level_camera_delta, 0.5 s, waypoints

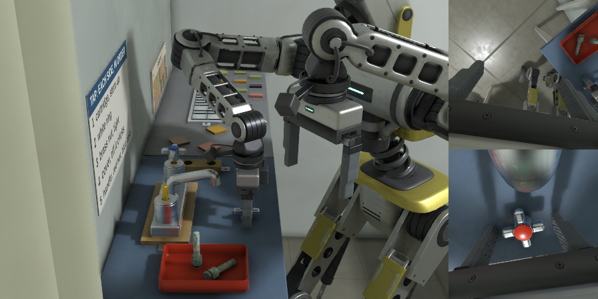R 52 705 1143, 0 100 0, 3 0 100, 79. L 139 411 773, 0 100 0, -56 0 83, 110. Base. Camera 728, 0 43 90, 100 0 0

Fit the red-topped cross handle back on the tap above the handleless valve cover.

R500504500500500500460 L500500500 B500500500
